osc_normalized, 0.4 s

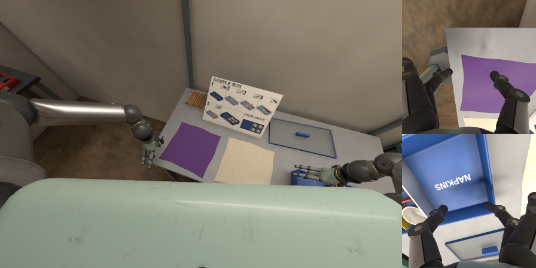R 249 -571 106, 0 0 -100, 51 86 0, 75, tips 0 -52 145, 23 102 129, 0 41 146, -23 103 129. L 398 260 99, 0 0 -100, 93 -38 0, 73, tips 0 51 145, 23 -101 131, 0 -40 146, -23 -102 129. Base. Camera 118 0 824, 47 2 -88, 3 -100 0

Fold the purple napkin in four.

[0.169, 0.559, -0.037, 0.000, 0.005, 0.412, 0.18, 0.000, 0.060, 0.001, 0.000, 0.000, 0.000, 0.000, -0.036, 0.000, 0.000, 0.000, 0.000, 0.454, -0.377, -0.122, -0.004, -0.007, -0.047, 0.20, 0.000, -0.062, 0.002, 0.000, 0.000, 0.000, 0.000, 0.034, 0.000, 0.000, 0.000, 0.000, 0.000, 0.000, 0.000]
